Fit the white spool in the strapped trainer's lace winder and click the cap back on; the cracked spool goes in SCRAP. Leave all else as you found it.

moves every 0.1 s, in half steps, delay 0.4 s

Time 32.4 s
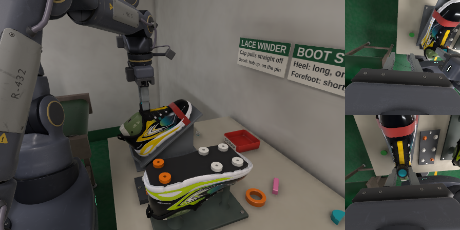C525 R475558397500600500533500406031e452485324 L461541435500600500533500406040e395473393

R518464440
R526488417 L500498494
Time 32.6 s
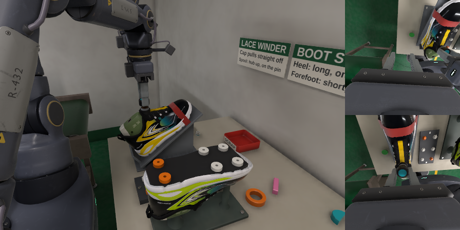C525 R475555397500600500533500406031e451484323 L461541435500600500533500406040e395473393

R531496406 L506502476
R533498404 L516506451
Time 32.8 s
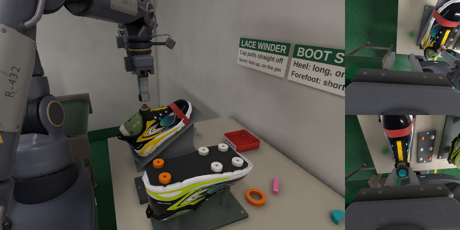C525 R476549394500600500533500406031e452482320 L461541435500600500533500406040e396473393

R530500407 L523508431e499496483
R528500411 L527510419
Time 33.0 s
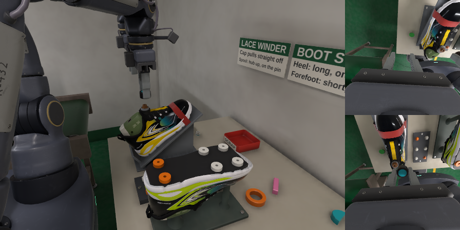C525 R479547386500600500533500406031e452478312 L461541435500600500533500406040e396473393

R522498427 L529514414
R514498447 L530514410
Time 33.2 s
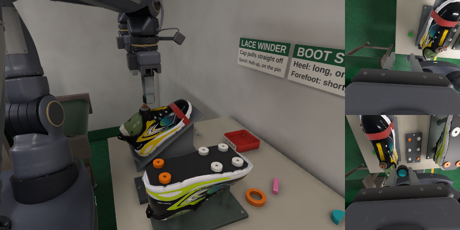C525 R482547378500600501533501406031e453477308 L463542432500600500533500406040e395473393

R506498473 L529512414
L527510421
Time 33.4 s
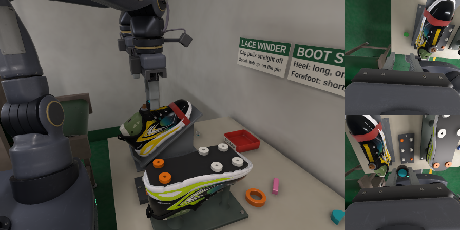C525 R485547368500600501533501406031e453474300 L465543424500600500533500406040e395472391

L522510436
L516506454e521530577
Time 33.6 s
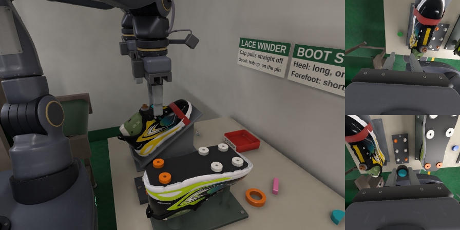C525 R487547361500600500533501406031e454473293 L469544414500600500533500406040e395472391

L508502474
hold
